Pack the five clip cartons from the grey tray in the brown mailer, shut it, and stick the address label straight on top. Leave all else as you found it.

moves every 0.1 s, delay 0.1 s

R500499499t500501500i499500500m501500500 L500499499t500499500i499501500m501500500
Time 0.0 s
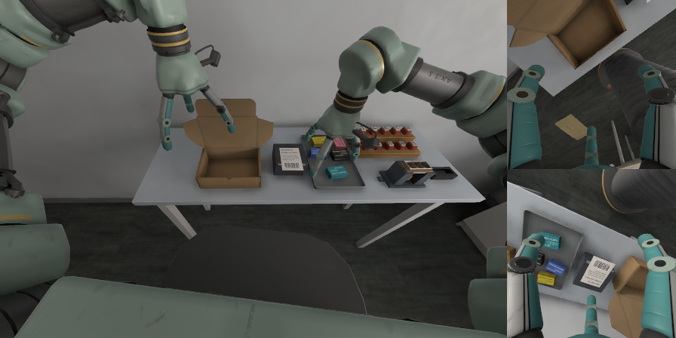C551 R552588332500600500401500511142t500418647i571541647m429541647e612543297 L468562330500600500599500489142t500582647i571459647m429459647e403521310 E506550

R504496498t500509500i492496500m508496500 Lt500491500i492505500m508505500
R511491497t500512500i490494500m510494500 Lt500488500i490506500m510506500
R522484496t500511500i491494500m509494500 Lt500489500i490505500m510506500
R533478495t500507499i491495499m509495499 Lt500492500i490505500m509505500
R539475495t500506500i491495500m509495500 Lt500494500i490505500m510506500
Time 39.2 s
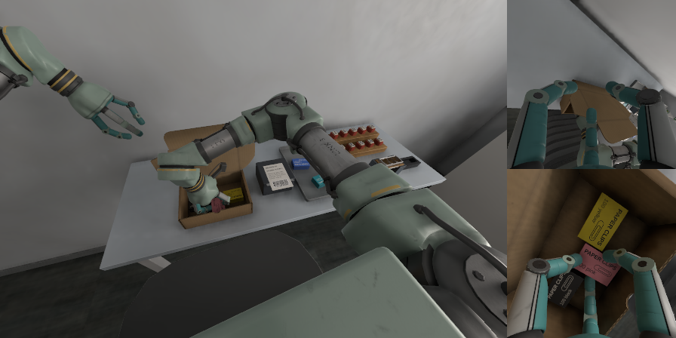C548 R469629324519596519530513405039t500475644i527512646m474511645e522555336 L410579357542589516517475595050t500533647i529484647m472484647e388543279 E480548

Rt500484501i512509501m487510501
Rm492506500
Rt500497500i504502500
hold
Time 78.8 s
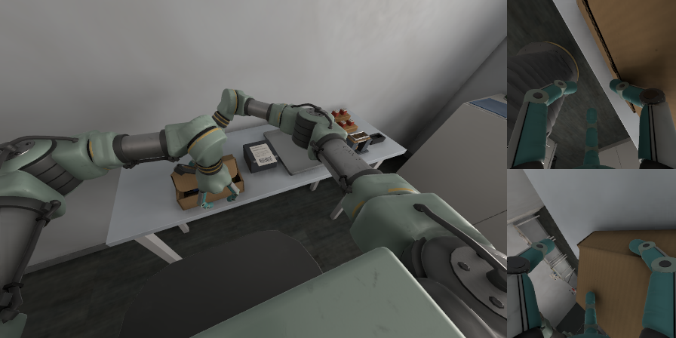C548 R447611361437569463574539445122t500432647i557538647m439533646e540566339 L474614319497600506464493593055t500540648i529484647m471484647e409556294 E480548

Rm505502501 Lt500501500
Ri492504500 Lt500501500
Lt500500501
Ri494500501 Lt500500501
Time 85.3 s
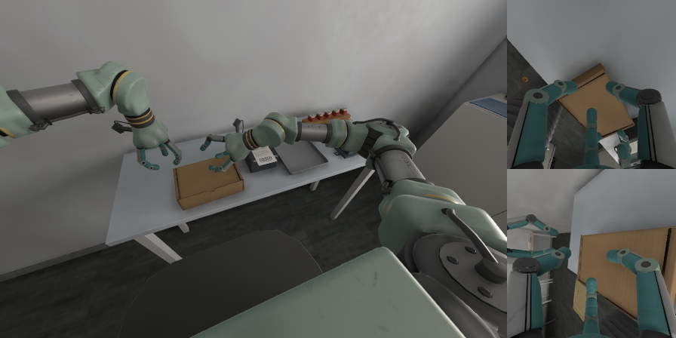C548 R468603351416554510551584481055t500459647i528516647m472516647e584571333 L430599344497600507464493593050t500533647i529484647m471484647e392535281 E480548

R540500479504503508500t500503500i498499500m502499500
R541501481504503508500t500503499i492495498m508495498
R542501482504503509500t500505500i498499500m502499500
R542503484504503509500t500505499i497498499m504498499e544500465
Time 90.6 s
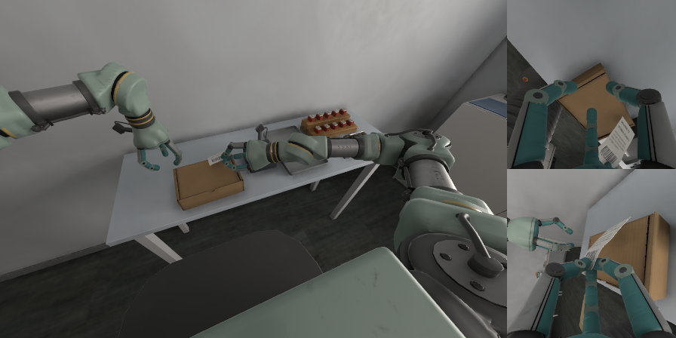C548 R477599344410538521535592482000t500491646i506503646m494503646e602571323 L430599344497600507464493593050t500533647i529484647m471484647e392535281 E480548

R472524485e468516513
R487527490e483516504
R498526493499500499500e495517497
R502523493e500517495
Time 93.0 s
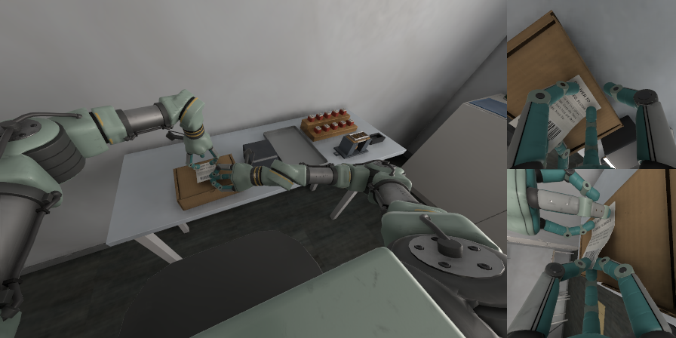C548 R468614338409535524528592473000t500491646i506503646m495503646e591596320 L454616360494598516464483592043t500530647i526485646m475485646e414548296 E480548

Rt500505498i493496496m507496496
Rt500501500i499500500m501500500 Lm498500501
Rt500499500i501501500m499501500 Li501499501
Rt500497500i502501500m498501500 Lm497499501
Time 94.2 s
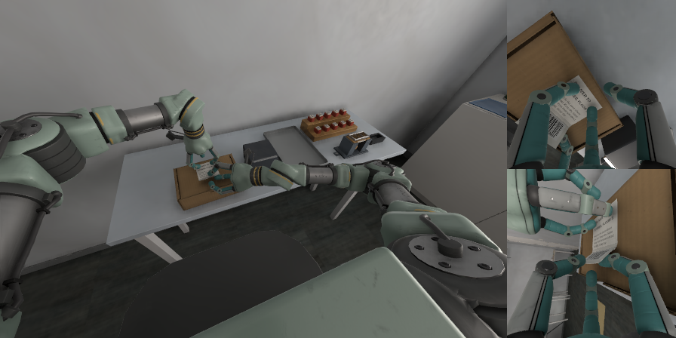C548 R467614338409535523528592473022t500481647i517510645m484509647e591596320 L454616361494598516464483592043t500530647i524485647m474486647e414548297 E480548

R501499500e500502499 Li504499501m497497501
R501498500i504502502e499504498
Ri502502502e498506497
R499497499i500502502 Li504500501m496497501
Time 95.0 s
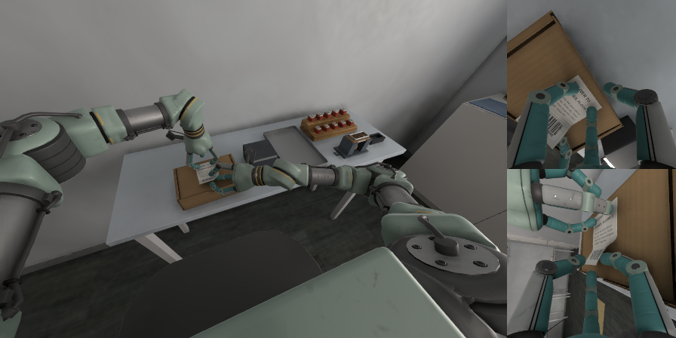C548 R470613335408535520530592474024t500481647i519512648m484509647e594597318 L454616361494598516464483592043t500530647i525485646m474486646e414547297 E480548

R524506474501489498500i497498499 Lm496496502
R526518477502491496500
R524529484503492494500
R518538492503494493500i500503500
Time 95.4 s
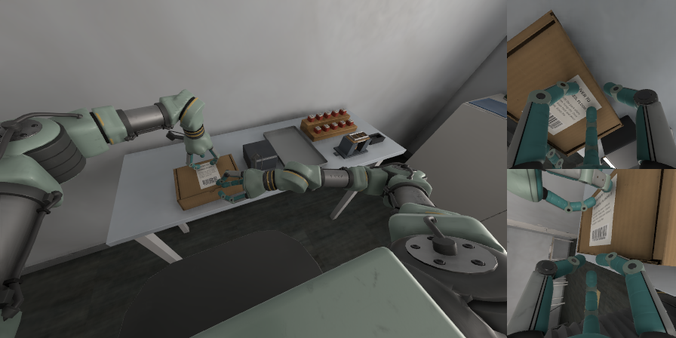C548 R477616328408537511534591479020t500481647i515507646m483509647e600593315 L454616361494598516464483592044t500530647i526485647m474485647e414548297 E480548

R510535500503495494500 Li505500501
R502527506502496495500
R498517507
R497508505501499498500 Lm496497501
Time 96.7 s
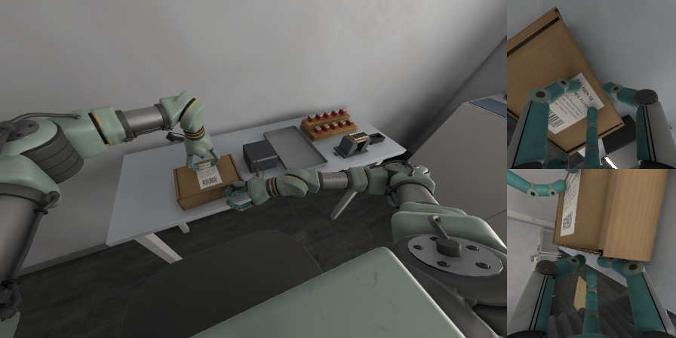C548 R480629329411544507543589484021t500481647i515510647m483509647e601591315 L455616358493598517463482591044t500530647i528488646m473486646e412547296 E480548

Ri503499500 L510504476496498499500m498495502
L508504480493499497500i501495502
R499499499i503498500 L506505483490500495500i501494501
Ri504498501 L505505484488500495500i500494501
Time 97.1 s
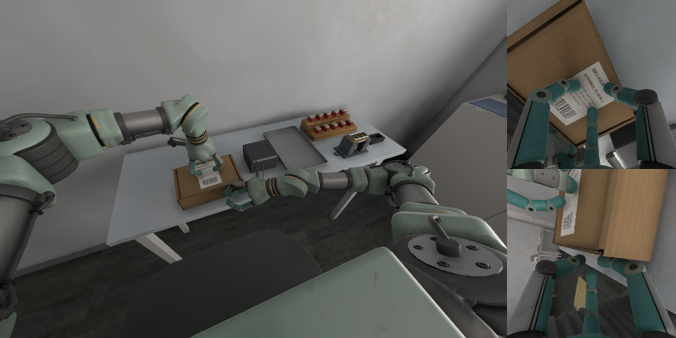C548 R480629329411544507542589484021t500481647i515510646m483509647e601591316 L458617352495599511461488591044t500530647i528488647m473486647e412547296 E480548

L506505481490500496500i500493501m499495501
L508505477
L510504474i501495501
L510504473
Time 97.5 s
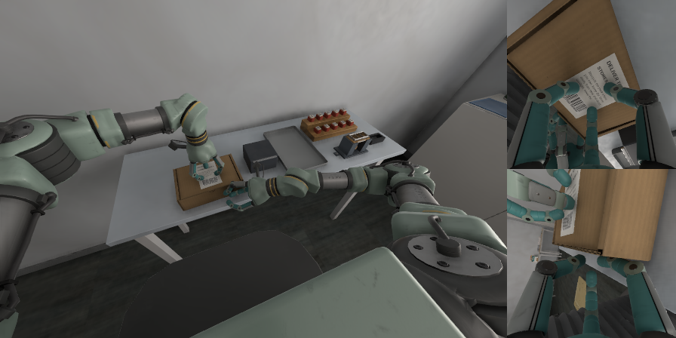C548 R480629329411544507543589484021t500481647i515510646m483509647e602591315 L460617347499600503461497592043t500530647i526486647m474485647e412548296 E480548

L508502476496500499500i502495501
Ri505498501 L506500481492500497500
L505499484487500495500
L504497486484500493500i500501500m499500500
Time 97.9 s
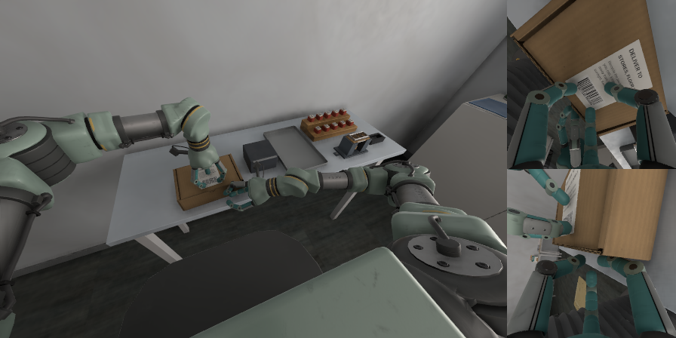C548 R480629329411544507543589484022t500481647i516509647m483509647e602591316 L463617340501600497461503592049t500531647i527481648m473481648e410548295 E480548

L505498485485500493500i499503499m501503499
L506498482487500494500i499504499
L507500479m501503499
L508501478
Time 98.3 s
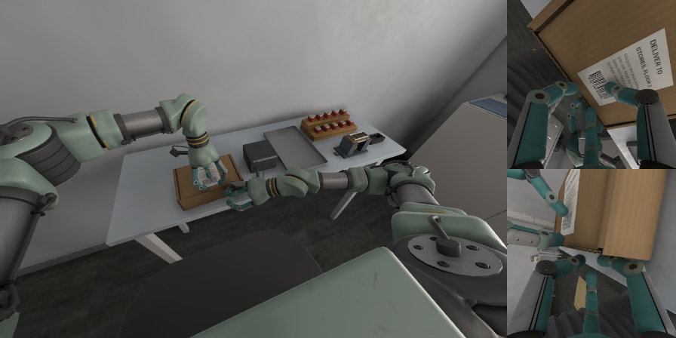C548 R480629329411544507543589484022t500481647i517509647m483509647e602591315 L465616335507598484461517590046t500530647i526484647m473484647e411549295 E480548

Ri504499500 L505501483m501501500
L503501489
hold
hold
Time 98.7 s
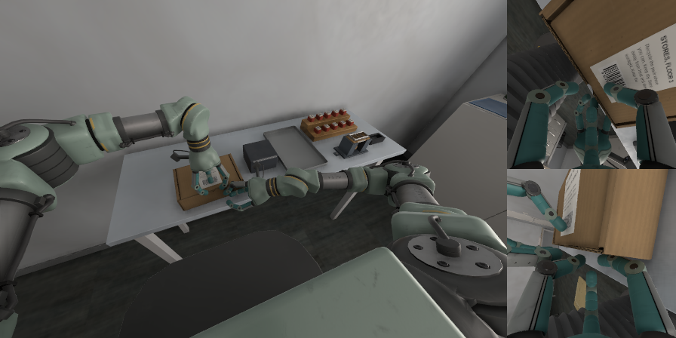C548 R480629329411544507542589484022t500481647i517509646m483509647e602591316 L467616331508598482461519590044t500530646i526485647m474485647e410549295 E480548

hold
R509498497i504499501 L499491497500501500500
R520496496e516483496 L497480496501501501500
R534491499e527466495 L490467493504501501500
R542484503501499500500i498501500 L482462490505501502500
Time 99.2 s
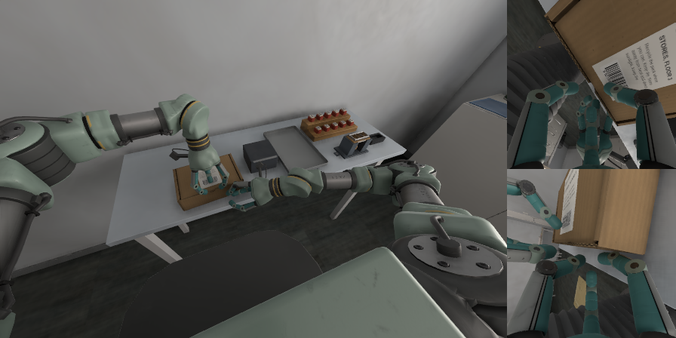C548 R486628328411544507543589484024t500481647i520508647m483509647e606587314 L466612330507598483462518591044t500530647i526485647m474485647e409546294 E480548

R537483505i497501500 L479468489505501502500
R527485505 L480479490
R518489504i498500500 L483488492502500501500
R515491504 L484492493502500501500
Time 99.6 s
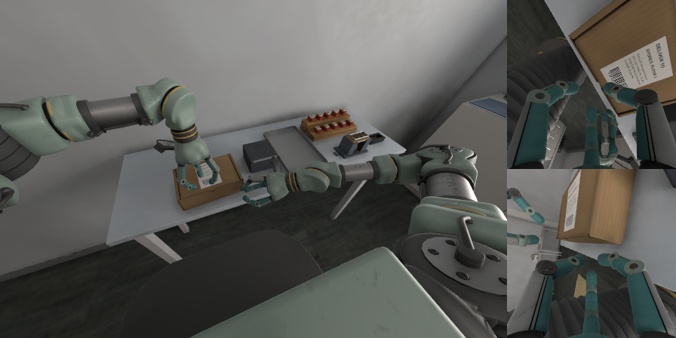C548 R496624331410544507543589485022t500481647i517509647m483509647e613573313 L460603328505599488462513592044t500530647i526485647m474485647e403540290 E480548

R514491504 L484493493
R514491504e508488494 L484492492502500501500
R513491503 L484492492502500501500
R519488505499500500500 L478489489503500501500
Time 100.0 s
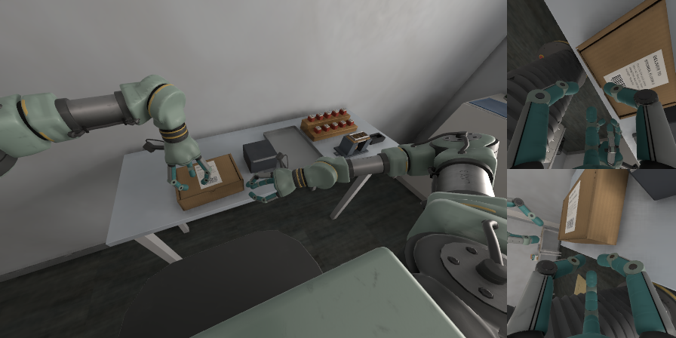C548 R501622333411544508543589485022t500481647i517509647m483509647e615566313 L455602326504599490462511592044t500530647i526485647m474485647e399538287 E480548

R530482508 L466484485505501502500
R535478510 L454479480506501502500
R532479509 L449477477506501502500
R522484505 L454479479505501502500
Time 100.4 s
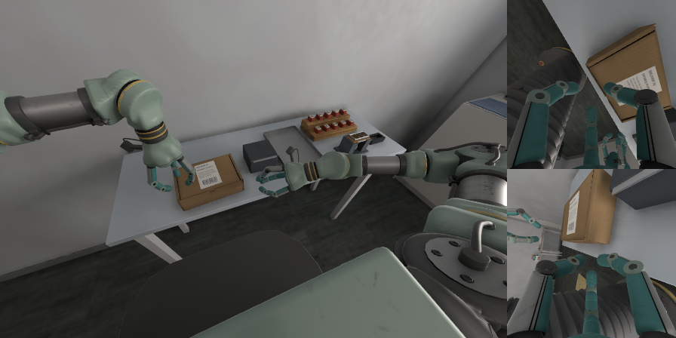C548 R510617336411544507543589484022t500481647i517509647m483509647e622567304 L444597322502600495463505593044t500530647i526485647m474485647e391535280 E480548

R511491503 L464484484504501502500
L476489490
L488494495502500501500
L495497497
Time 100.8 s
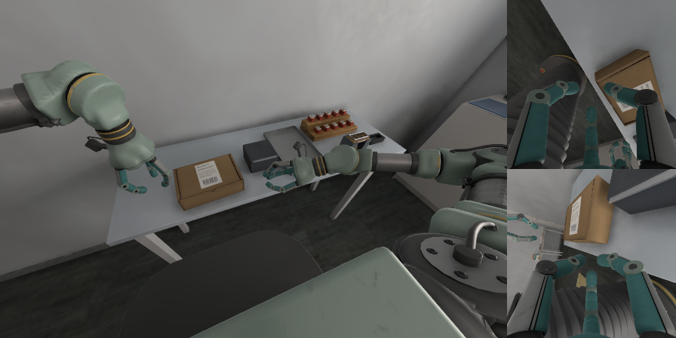C548 R515614337411544507543589484022t500481647i517509647m483509647e626565301 L433592317500600500463500593044t500530647i526485647m474485647e381531269 E480548

R500499499
hold
hold
hold
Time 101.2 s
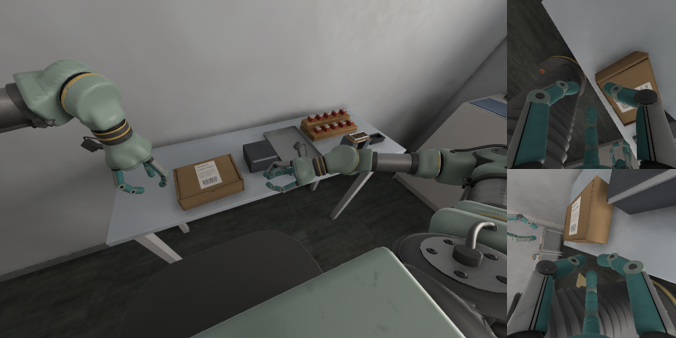C548 R515614337411544507543589484022t500481647i517509647m483509647e626565300 L432592317500600500463499593044t500530647i526485647m474485647e380531269 E480548

hold
L499499499
hold
hold
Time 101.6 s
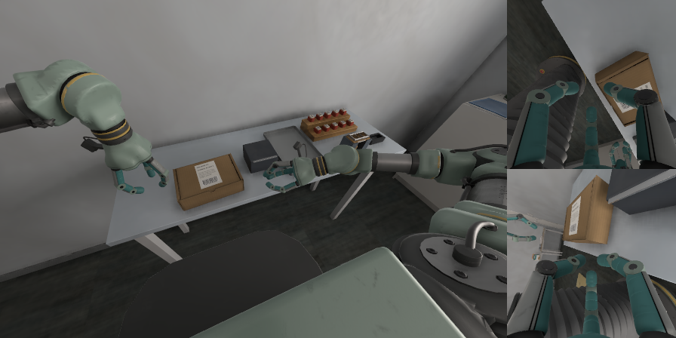C548 R515614337411544507543589484022t500481647i517509647m483509647e626565300 L432592317500600500463500593044t500530647i526485647m474485647e380531269 E480548

hold
hold
hold
hold
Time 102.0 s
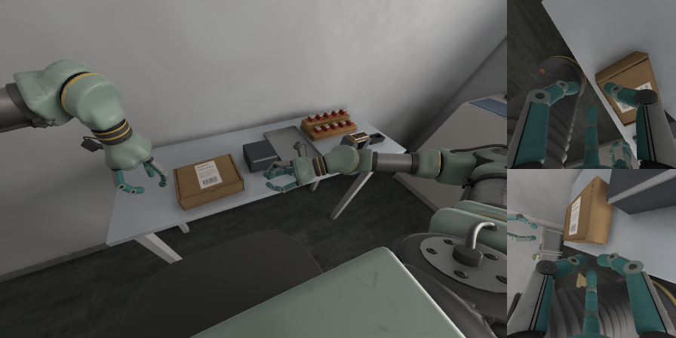C548 R515614337411544507543589484022t500481647i517509647m483509647e626565300 L432592317500600500463500593044t500530647i526485647m474485647e380531269 E480548

done
